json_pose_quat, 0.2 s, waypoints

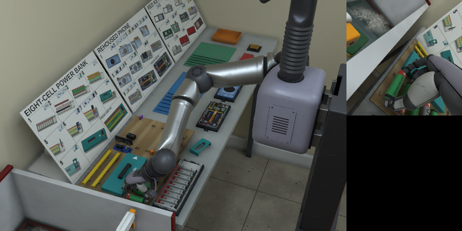R 433 207 26, 0 0 -100, 100 0 0, 39, tips 13 4 105, 13 74 105, 5 37 59, -9 34 52. Base. Camera -64 1010 1065, 33 -72 -61, -92 -40 -1
{"arm": {"position": [0.433, 0.207, 0.026], "rotation": [0.002, 0.707, 0.708, 0.000], "gripper": 0.039, "thumb": [0.013, 0.004, 0.105], "index": [0.013, 0.074, 0.105], "middle": [0.005, 0.037, 0.059], "ring": [-0.009, 0.034, 0.052]}, "base": [0.000, 0.000, 0.000]}

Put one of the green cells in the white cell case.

{"arm": {"position": [0.413, 0.202, 0.052], "rotation": [0.001, 0.707, 0.707, 0.000], "gripper": 0.024, "thumb": [0.014, 0.026, 0.102], "index": [0.015, 0.052, 0.103], "middle": [0.005, 0.037, 0.056], "ring": [-0.009, 0.034, 0.050]}}
